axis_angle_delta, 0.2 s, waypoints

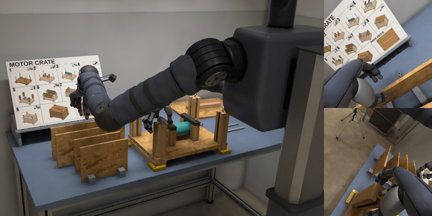R 437 157 170, -3 0 -100, 1 100 0, 69, tips 15 0 124, 24 85 125, 6 85 125, -10 41 63, -22 40 56. L 659 380 180, 0 0 -100, -100 -1 0, 30, tips 15 -24 124, 24 -69 126, 6 -69 125, -10 -40 66, -22 -39 59. Base. Camera -695 807 737, 81 -47 -35, -49 -87 4

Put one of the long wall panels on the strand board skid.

right position: 0.0 0.0 2.1; rotation: 1.00 0.05 0.04 0.1; gripper: 6.5; thumb: 0.0 0.6 0.0; index: 0.0 0.0 0.0; middle: 0.0 0.0 0.0; ring: 0.0 0.0 0.2; little: 0.0 0.0 0.1
left position: 0.0 0.0 0.0; gripper: 3.0; thumb: 0.0 0.0 0.0; index: 0.0 0.0 0.0; middle: 0.0 0.0 0.0; ring: 0.0 0.0 0.0; little: 0.0 0.0 0.1
base: 0.0 0.0 0.0
